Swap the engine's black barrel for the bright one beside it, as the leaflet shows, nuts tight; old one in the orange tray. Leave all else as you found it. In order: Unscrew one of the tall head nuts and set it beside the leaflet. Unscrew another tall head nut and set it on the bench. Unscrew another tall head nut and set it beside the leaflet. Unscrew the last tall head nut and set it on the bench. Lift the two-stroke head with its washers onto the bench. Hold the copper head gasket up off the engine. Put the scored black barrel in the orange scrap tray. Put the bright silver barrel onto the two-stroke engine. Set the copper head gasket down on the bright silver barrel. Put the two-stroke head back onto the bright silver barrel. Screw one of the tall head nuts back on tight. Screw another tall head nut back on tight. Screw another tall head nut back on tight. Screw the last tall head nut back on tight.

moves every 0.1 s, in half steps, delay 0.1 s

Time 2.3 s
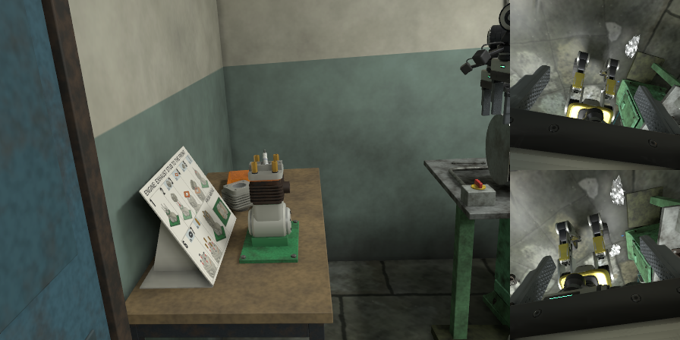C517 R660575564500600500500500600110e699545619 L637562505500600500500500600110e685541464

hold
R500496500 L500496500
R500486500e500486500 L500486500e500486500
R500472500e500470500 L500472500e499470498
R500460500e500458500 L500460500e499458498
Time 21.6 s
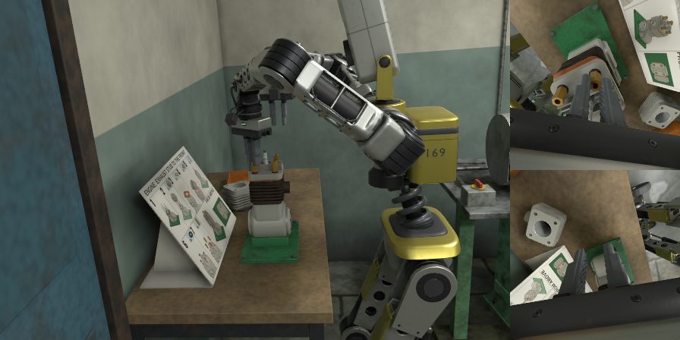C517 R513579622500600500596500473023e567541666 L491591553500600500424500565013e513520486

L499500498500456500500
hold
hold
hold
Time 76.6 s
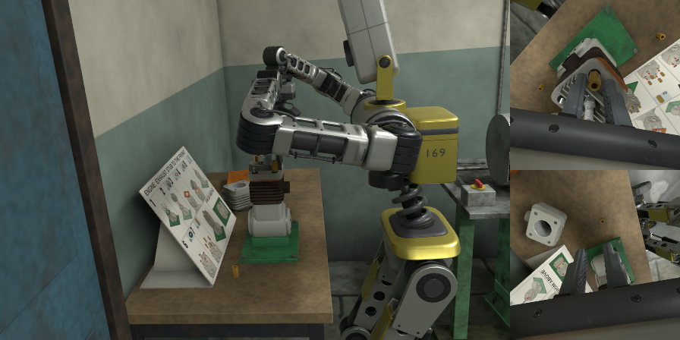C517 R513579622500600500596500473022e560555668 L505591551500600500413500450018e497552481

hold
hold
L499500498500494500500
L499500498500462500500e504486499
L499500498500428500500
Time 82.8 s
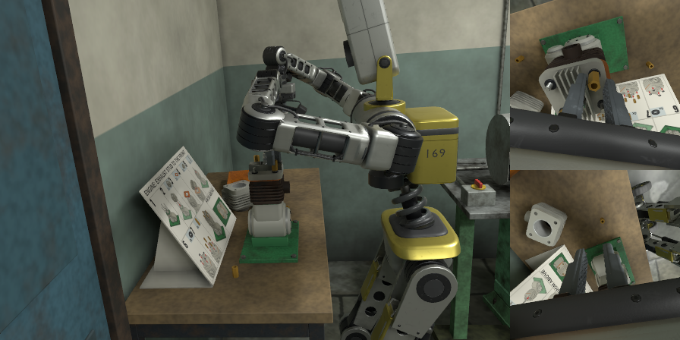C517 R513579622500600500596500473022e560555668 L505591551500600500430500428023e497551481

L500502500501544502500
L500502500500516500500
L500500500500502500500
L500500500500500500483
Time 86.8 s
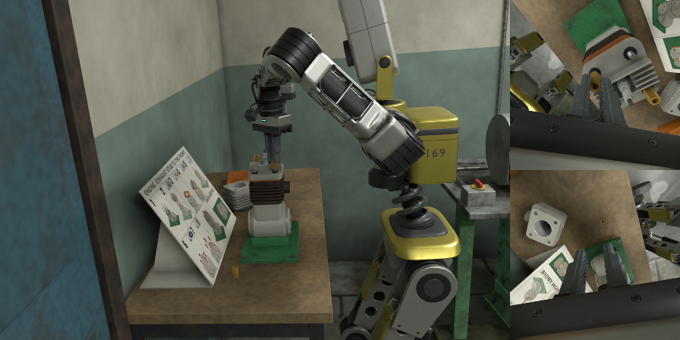C517 R513579622500600500596500473022e560555668 L505589551500600500437500578013e517516483

R484498459500548500500 L499456498500506500500e515488493
R477498438502570499500 L493444485500512500500
R473496427500586500500 L483452470500516500500
R469496422500594500500e443462462 L470488449500518500500
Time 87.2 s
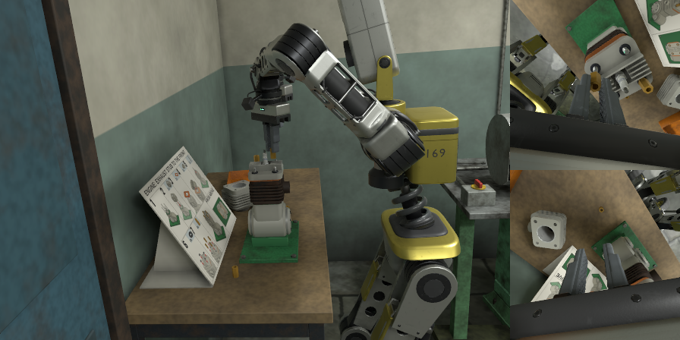C517 R509579613500600500579500439022e553552665 L504580549500600500442500581013e519514481

R469496422500596500500e445458457 L458530432500520500500
R469498422500596500500e448458452 L457558428499522498500
R469498420500596500500e451460449 L461570433500524500500
R471498421500596500500e454460444 L465576440498524501500
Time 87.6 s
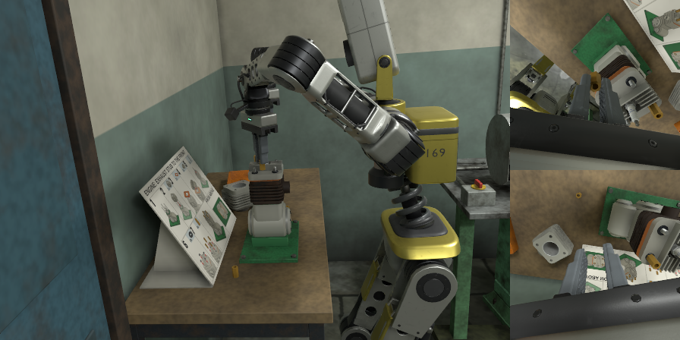C517 R503578596501600500521500402022e541543656 L496587536501600500455500589013e517519469

R471496421499596503500e459460440 L466578444498524501500
R472498423499596503500 L466580444500524500500
R474502429500596500500 L468582443500524500500
R477510438500594500500 L469582445500522500500e490544463
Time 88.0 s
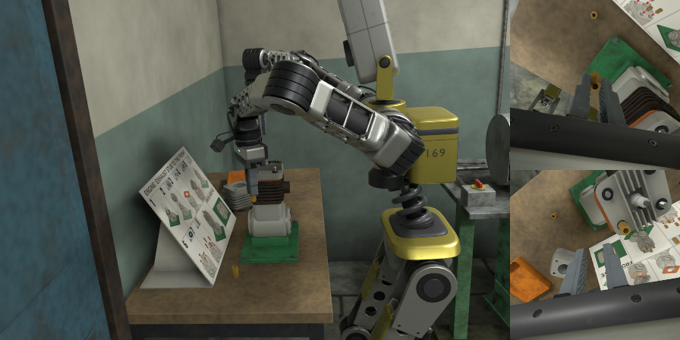C517 R497578579500600500453500412022e532535643 L489604524500600500472500596013e513529459

R481520449500588500500 L467580446500522500500e492542469
R487528468498572501500 L467580446501522502500e492548469
R492530484498552501500 L469582445501522502500e492564463
R498520494500526500500 L469580445498522501500e494568462
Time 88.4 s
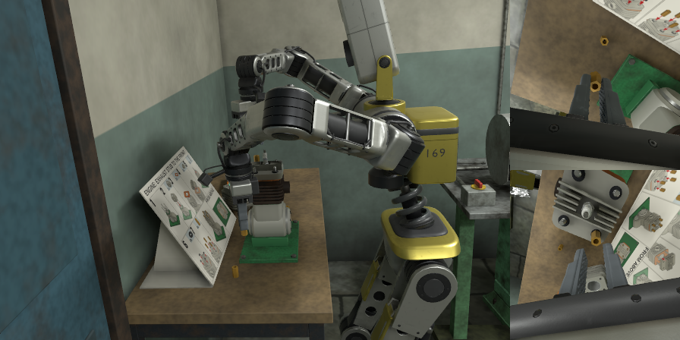C517 R493582570500600500412500452022e527531633 L482622512500600500488500599013e511539452

R500506500500508500500 L467580446498520501500e497570465
L468578448500520500500e499562473
L471574451500520500500
R500500500 L476558460501516502500
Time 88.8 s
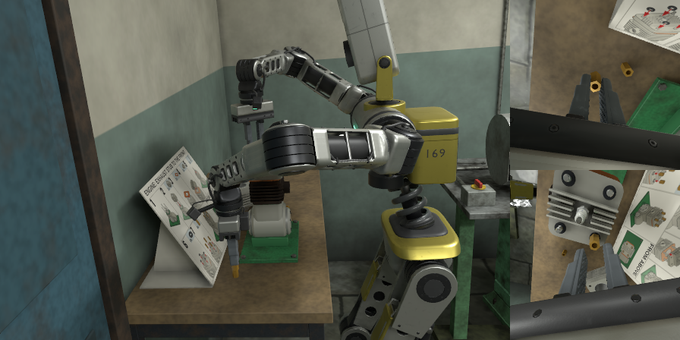C517 R493584570500600500409500459022e527531633 L475639500501600500504500600013e509553445

L484540472501512502500
L492520484e502518493
Le501514496
hold
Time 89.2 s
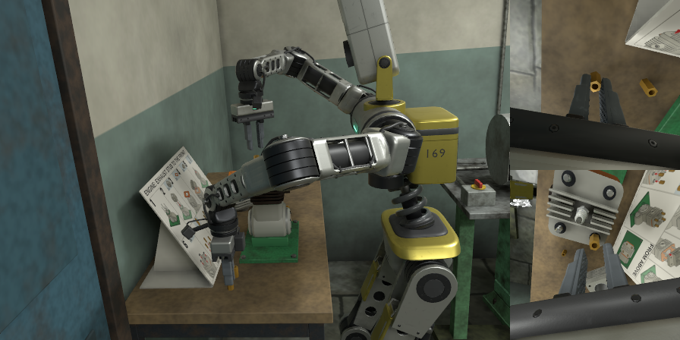C517 R493584570500600500409500459022e527531633 L472646495500600500511500599013e510559443

hold
R500516500500502500500 L500506500
R502532499 L500512500
R502536499 L500516500
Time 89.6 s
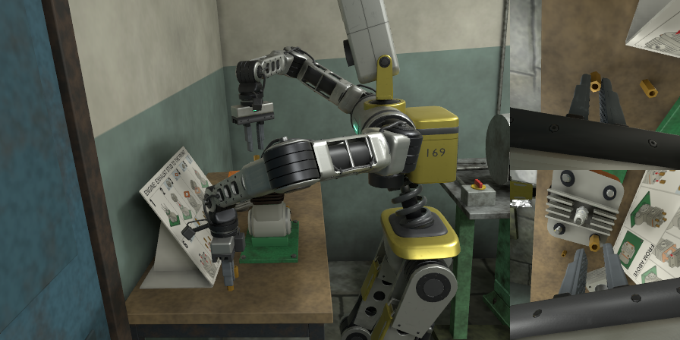C517 R493586570500600500409500460022e527531633 L472647495500600500511500599013e510560442

R500530500 L499516503
R500518500 L501510502
L500504500
hold
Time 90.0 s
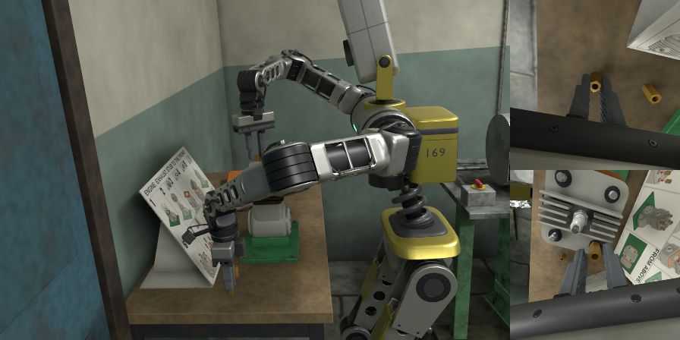C517 R493592570500600500409500460022e526533634 L472650495500600500511500599013e509562443

R500500500
R498500501500500500484 L500500500500500500512
hold
R500500500
hold
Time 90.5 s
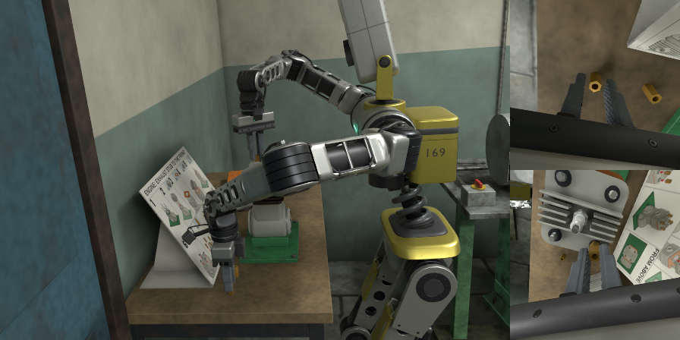C517 R493591570500600500409500460013e526533634 L472650495500600500511500599025e509562443

R500500500500494500500 L500496500
R500500500500462500500 L500478500
R500500500500424500500 L503454501
R500500500500402500500 L513428502e518464485
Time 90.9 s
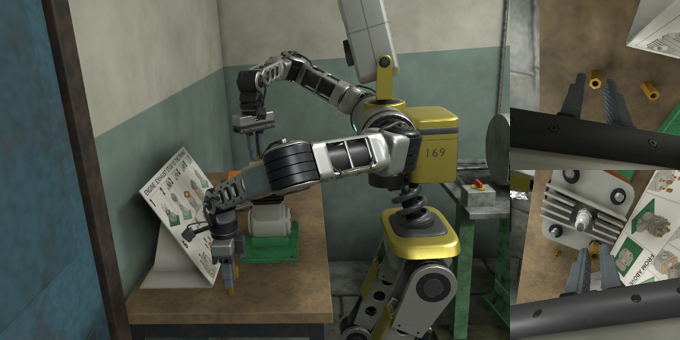C517 R493591570500600500418500443013e525534634 L472646495500600500511500599025e510561443

R500500500500394500500e492518503 L524414502499500498527e523456482
R500500500500392500500 L535406503e527458480
R500500500500390500500 L539404504e531460479
R500500500500390500500 L544406504
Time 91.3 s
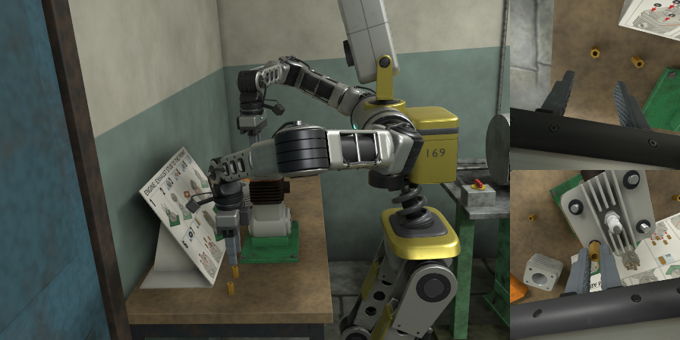C517 R493591570500600500480500402013e523538635 L478628496500600500511500599052e514553439

R500500500498390501500 L544406504
R500500500498392501500 L544404504
R500500500500392500500 L542404505
R500500500500390500500e494514500 L542406505e529464492
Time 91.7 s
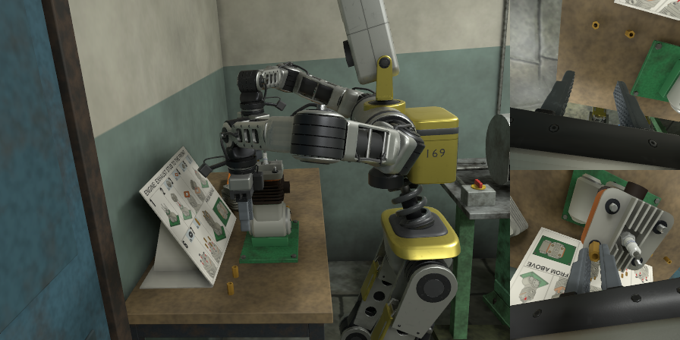C517 R493591570500600500557500418013e522543635 L487608497500600500511500599052e521546434

R500500500500390500500 L544406504e528462495
R500500500500390500500 L541408503e525466498
R500500500500390500500 L539414504e522470501
R500500500500390500500 L530432502
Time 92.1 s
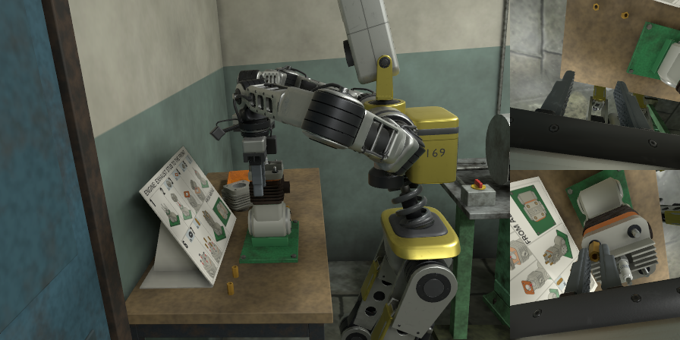C517 R493591570500600500599500484013e520546636 L496588497500600500511500599052e527539433

R500500500500392500500 L522452503
R500500500500392500500 L511474501
R500500500500390500500
R500500500500390500500 L500500500
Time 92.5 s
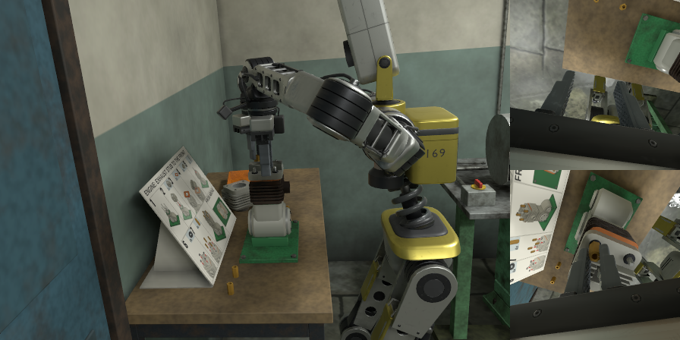C517 R493591570500600500581500559013e519551635 L500579498500600500511500599052e530535433

R500500500500390500500e499498498
R500500500500390500500e504484499
R500500500500390500500
R500500500500390500500
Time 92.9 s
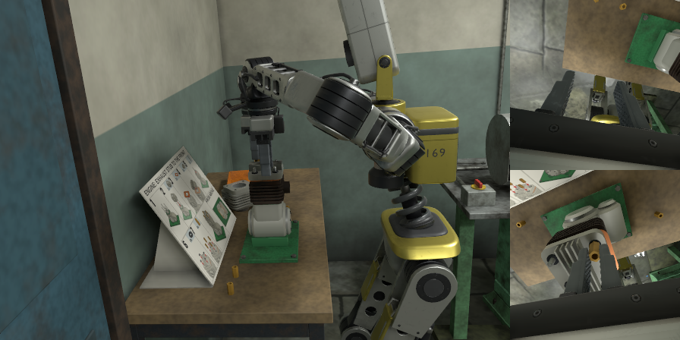C517 R493591570500600500513500599013e519551636 L500579498500600500511500599052e530535433

R500500500500394500500e501492497
R500500500500406500500
R500500500500424500510
R500500500500456500500
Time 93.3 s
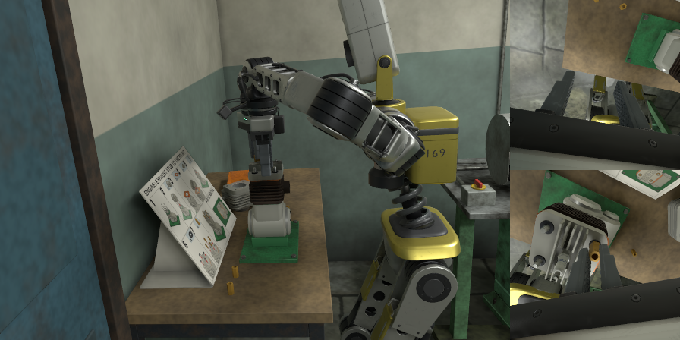C517 R493591570500600500444500583013e519551636 L500579498500600500511500599052e530535433

hold
hold
hold
hold
R500500500500540500500
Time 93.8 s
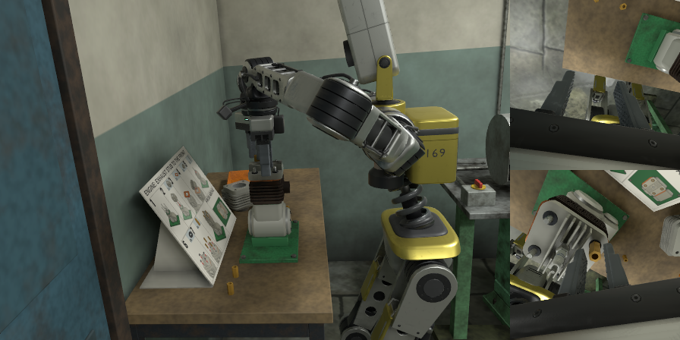C517 R493591570500600500434500575023e518552635 L500579498500600500511500599052e530535433

R500498500502582499500e504484501
R500498500502604499500
R500500500500610500500e506480500
R500502500500614500500
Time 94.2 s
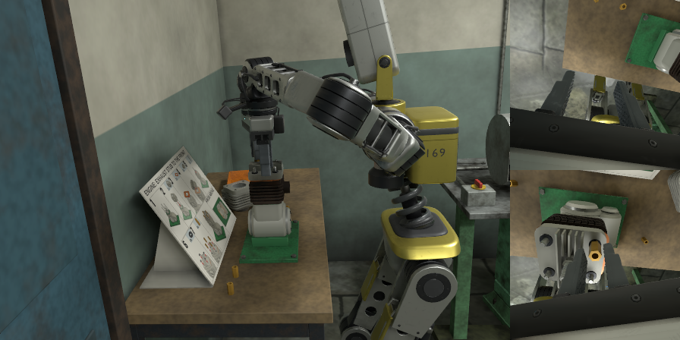C517 R493591570500600501486500599023e519550635 L500579498500600500511500599052e530535433

R500500500500616500500
R500498500500616500500e509478501
R500500500500614500500
R500500500500614500500
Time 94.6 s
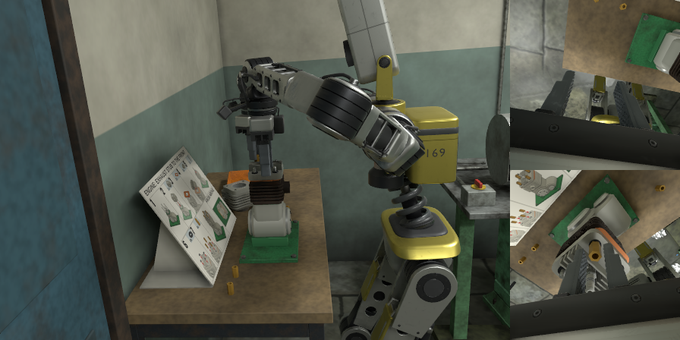C517 R493591570500600500565500576023e520546635 L500579498500600500511500599052e530535433

R500500500501614502500
R500500500501614502500e510476499
R500500500500614500500
R500500500500614500500
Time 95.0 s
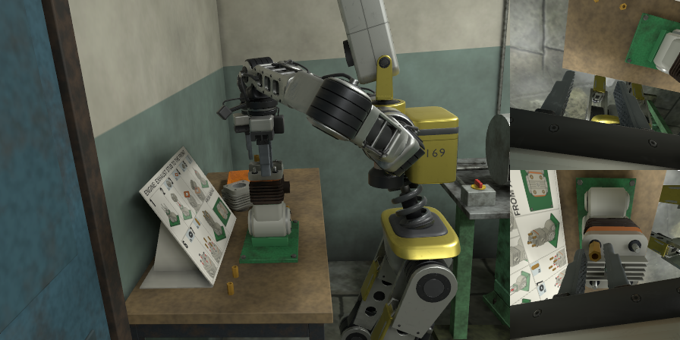C517 R493591570500600500600500503023e522541635 L500579498500600500511500599052e530535433

R500500500500614500500e511474496
R500500500500614500500
R500498500500614500500
R500500500500614500500
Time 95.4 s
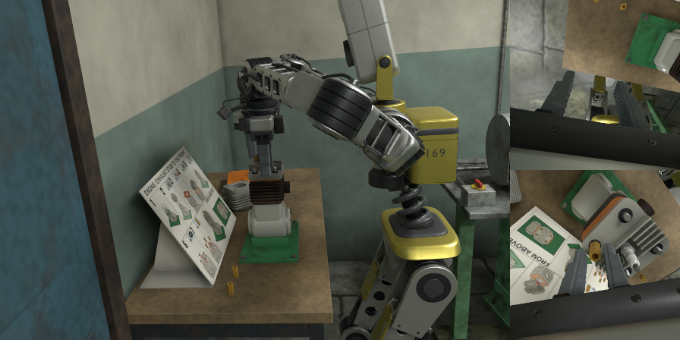C517 R493591570500600500569500428023e524536634 L500579498500600500511500599052e530535433

R500500500500616500500
R500500500501616502500e514470491
R500500500501614502500
R500500500500614500500
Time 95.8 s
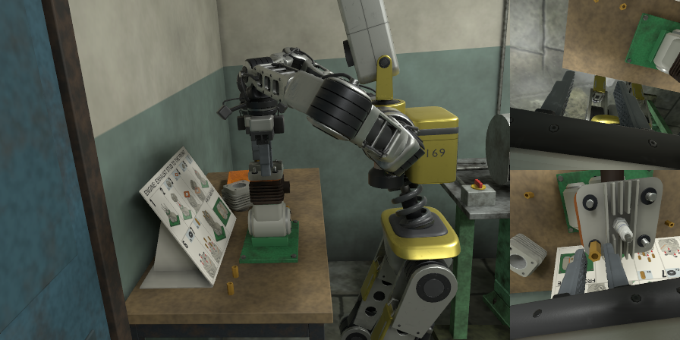C517 R493591570500600500492500400023e527531633 L500579498500600500511500599052e530535433

R500500500500614500500e514470487
R500500500500614500500
R502498499500610500500
R500500500500596500500
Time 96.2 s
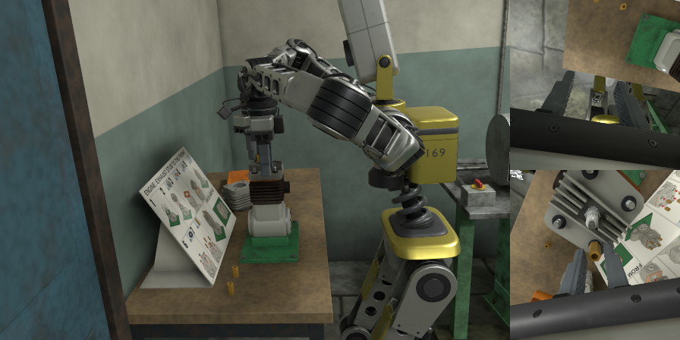C517 R493591570500600500421500439023e530525631 L500579498500600500511500599052e530535433

R500500500500576500500
R500500500500544500500
R500500500500516500500
hold
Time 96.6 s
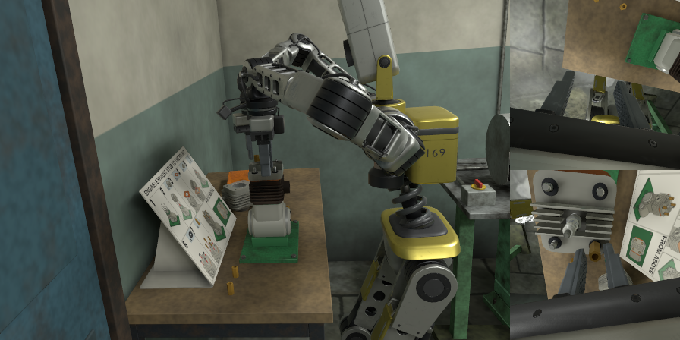C517 R493591570500600500402500480023e532521629 L500579498500600500511500599052e530535433

R500500500500500500483
hold
hold
hold
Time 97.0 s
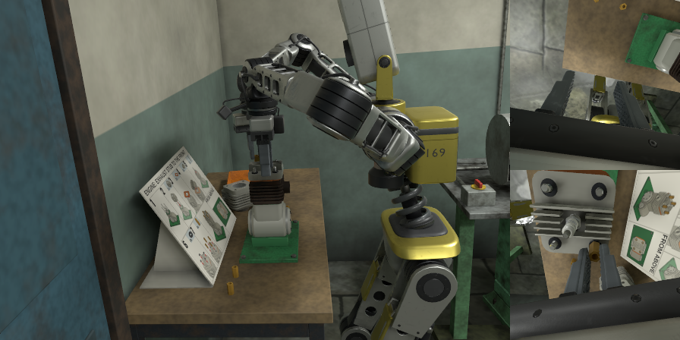C517 R493591570500600500402500481013e532521628 L500579498500600500511500599052e530535433

R500500500500492500500
R500500500500458500500
R500500500500422500500e491518510
R500500500500398500500
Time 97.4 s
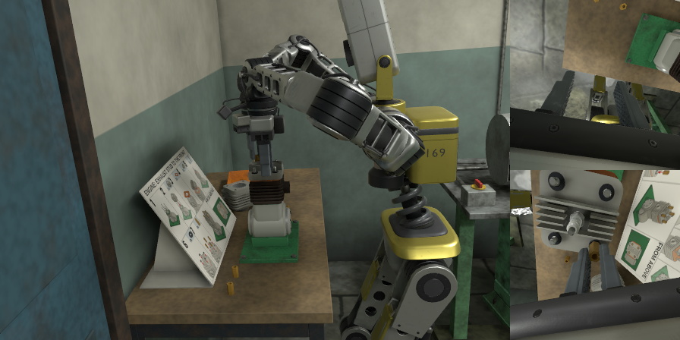C517 R493591570500600500408500461013e531522629 L500579498500600500511500599052e530535433

R500500500500390500500
R500498500500386500500
R500498500500386500500
R500498500500386500500e488524508
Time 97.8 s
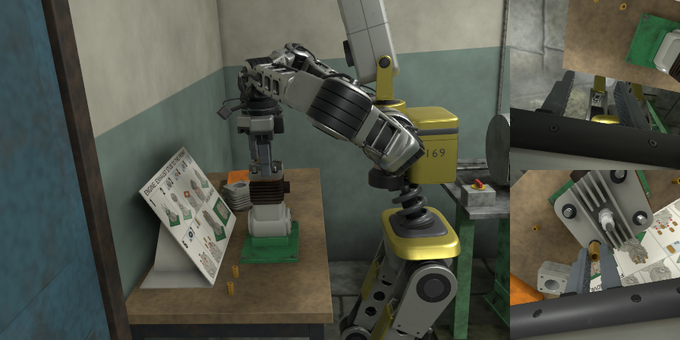C517 R493591570500600500464500407013e528528632 L500579498500600500511500599052e530535433

R500498500500386500500
R500498500500386500500
R500498500500386500500
R500498500500386500500e491520503
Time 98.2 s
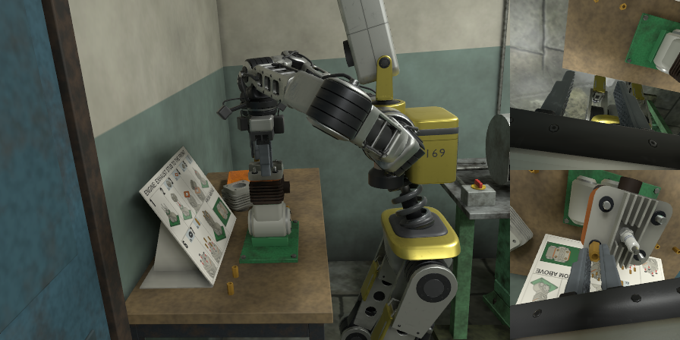C517 R493591570500600500545500411013e526534634 L500579498500600500511500599052e530535433

R500498500500386500500
R500498500500386500500
R500498500500386500500
R499498498500384500500e492518501
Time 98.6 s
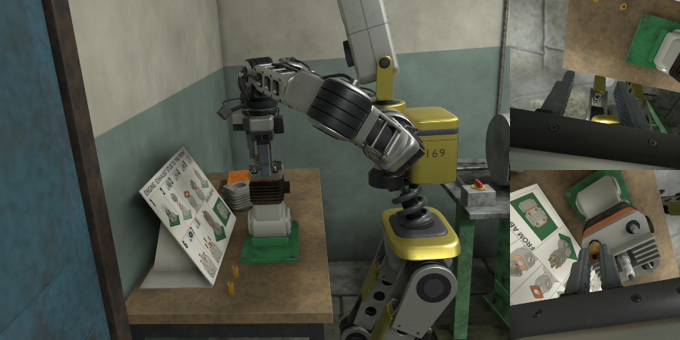C517 R493591570500600500599500484013e523540635 L500579498500600500511500599052e530535433

R499498498500384500500
R500498500500386500500
R500498500500386500500
R500498500500386500500e494514500
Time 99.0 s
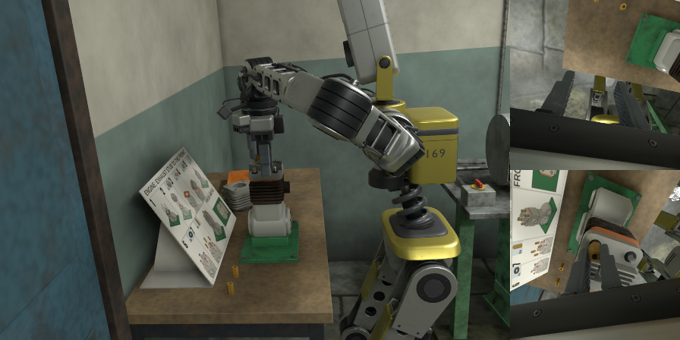C517 R493591570500600500584500554013e522544636 L500579498500600500511500599052e530535433

R500498500500386500500
R500498500500386500500
R500498500500384500500
R500498500500384500500
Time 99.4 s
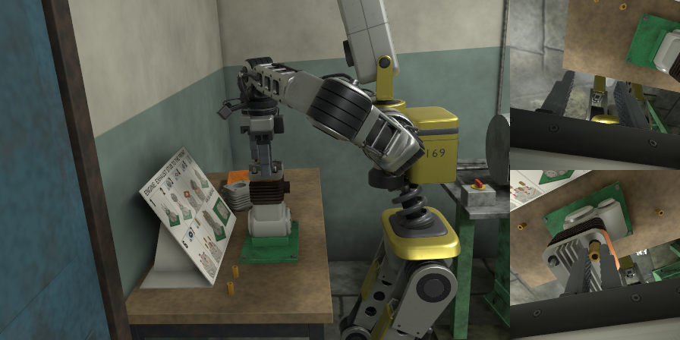C517 R493591570500600500516500599013e520548636 L500579498500600500511500599052e530535433

R500498500500388500500e495512497
R500498500500404500500
R500498500500424500510
R500498500500456500500
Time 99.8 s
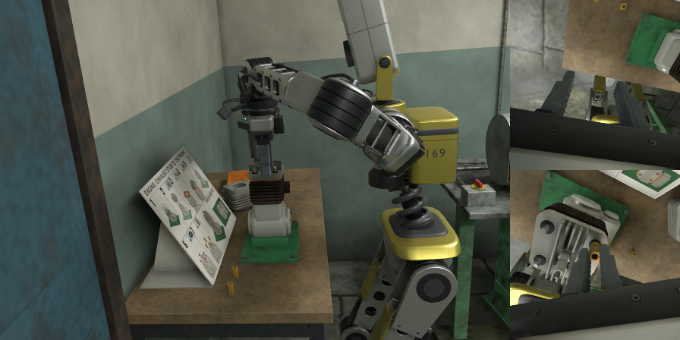C517 R493591570500600500444500583013e519551635 L500579498500600500511500599052e530535433

R502500499500484500500
hold
hold
hold
R500500500500540500500
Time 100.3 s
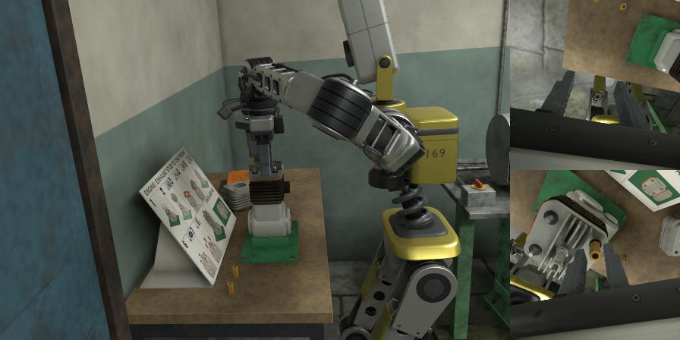C517 R493591570500600500434500575023e518552635 L500579498500600500511500599052e530535433

R500500500500582500500
R500500500500606500500e507480502
R500500500500612500500
R500500500500614500500
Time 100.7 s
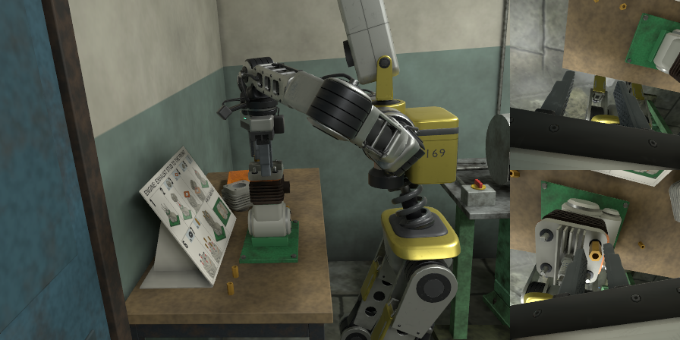C517 R493591570500600500477500597023e519550635 L500579498500600500511500599052e530535433

R500500500500614500500
R500500500500614500500e508478499
R500500500500614500500
R500500500500614500500
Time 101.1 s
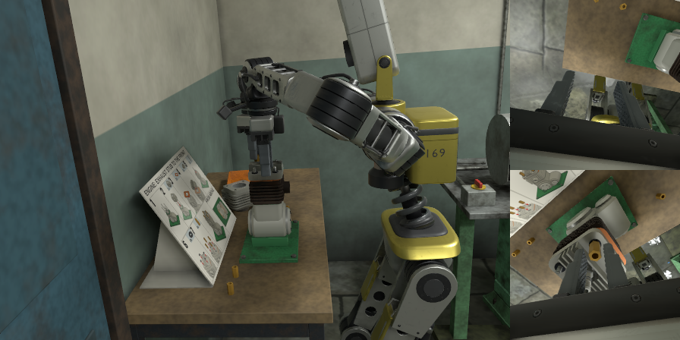C517 R493591570500600500556500583023e520546635 L500579498500600500511500599052e530535433

R500500500500614500500e508478499
R500500500500614500500
R500500500500614500500
R500500500500614500500
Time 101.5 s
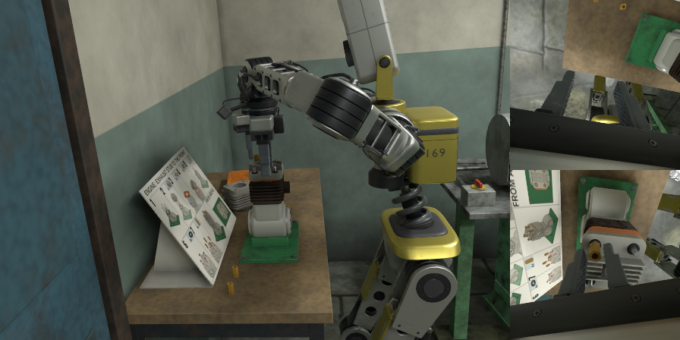C517 R493591570500600500599500514023e522541635 L500579498500600500511500599052e530535433

R500500500500616500500e512474498
R500500500500616500500
R500500500501614502500
R500500500500614500500
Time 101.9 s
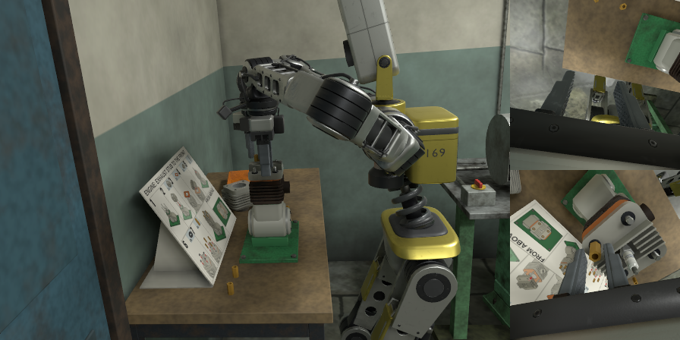C517 R493591570500600500576500435023e524537635 L500579498500600500511500599052e530535433

R500500500500614500500e513472494
R500500500500614500500
R500500500500614500500
R500500500500614500500
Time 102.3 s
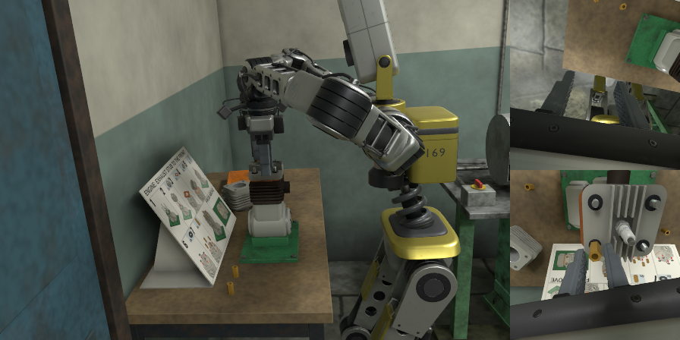C517 R493591570500600500503500400023e527531633 L500579498500600500511500599052e530535433

R500500500500614500500e516470486
R500500500500614500500
R500500500500612500500
R500500500500598500500
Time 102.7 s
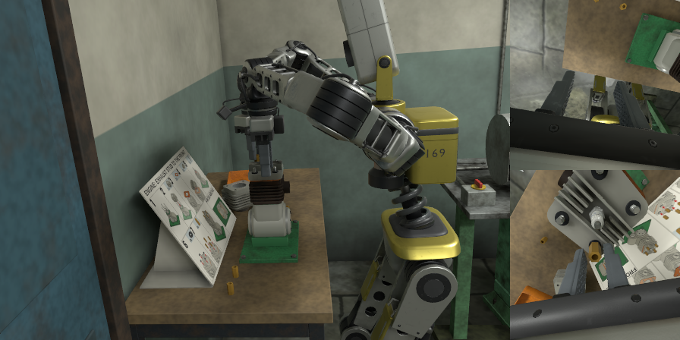C517 R493591570500600500428500431023e530526631 L500579498500600500511500599052e530535433

R500500500502576499500
R500500500502544499500
hold
hold
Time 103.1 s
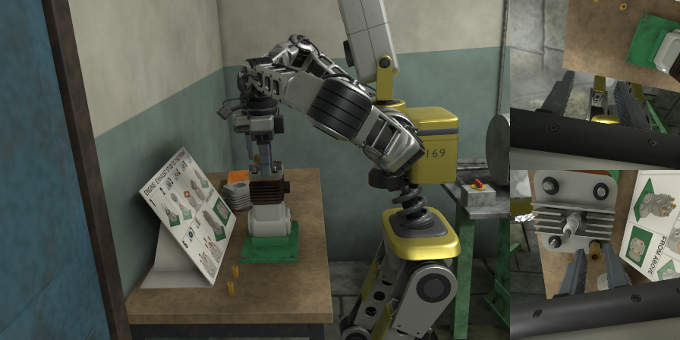C517 R493591570500600500402500480023e532522628 L500579498500600500511500599052e530535433

R500498500498498501483
hold
R500500500500500500500
hold
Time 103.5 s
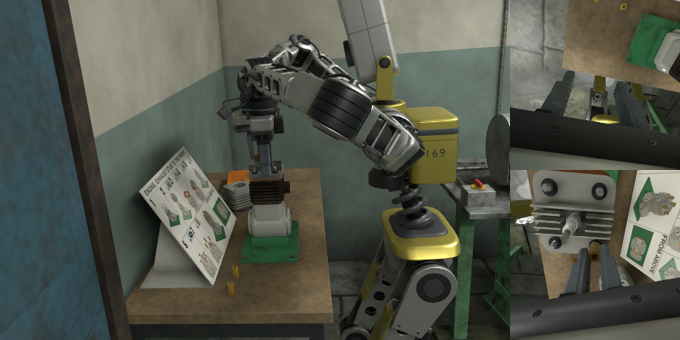C517 R493591570500600500402500480013e532522629 L500579498500600500511500599052e530535433

R500500500500494500500
R500500500500458500500
R500500500500420500500
R500500500500398500500e487522513
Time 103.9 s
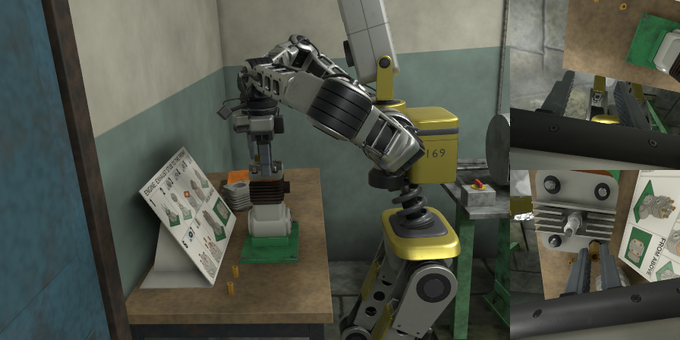C517 R493591570500600500405500469013e531523629 L500579498500600500511500599052e530535433

R500500500500390500500
R500500500500386500500
R500500500500386500500
R500500500500386500500
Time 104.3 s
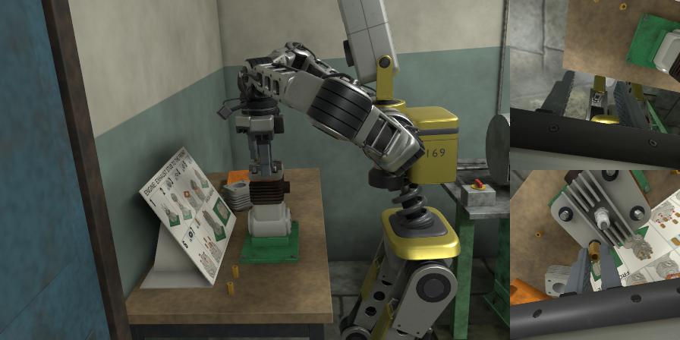C517 R493591570500600500464500407013e527530633 L500579498500600500511500599052e530535433

R500500500500386500500e490522508
R500500500500386500500
R500500500500386500500
R500500500500386500500
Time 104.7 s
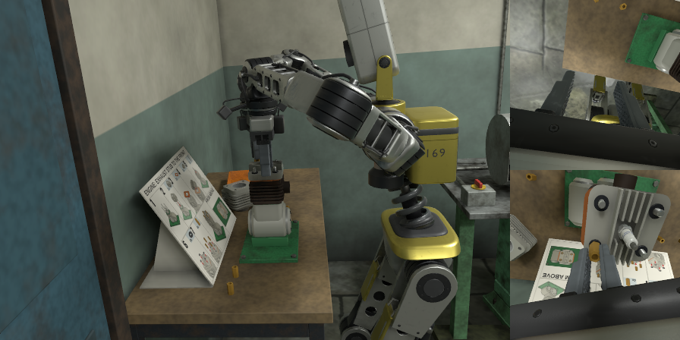C517 R493591570500600500536500407013e526534634 L500579498500600500511500599052e530535433

R500500500500386500500
R500500500499386498500e491520503
R500500500500386500500
R500500500500386500500
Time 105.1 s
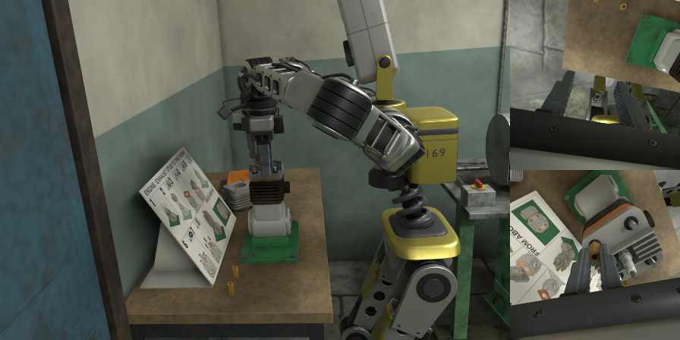C517 R493591570500600500593500464013e523539635 L500579498500600500511500599052e530535433

R500500500500384500500
R500500500500384500500e494516500
R500500500500386500500
R500500500500386500500
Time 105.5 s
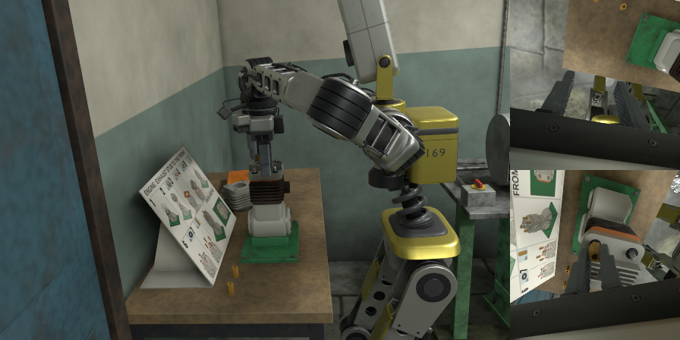C517 R493591570500600500589500546013e521544636 L500579498500600500511500599052e530535433

R500500500500386500500
R500500500500386500500
R500500500500386500500e492516496
R500500500500386500500
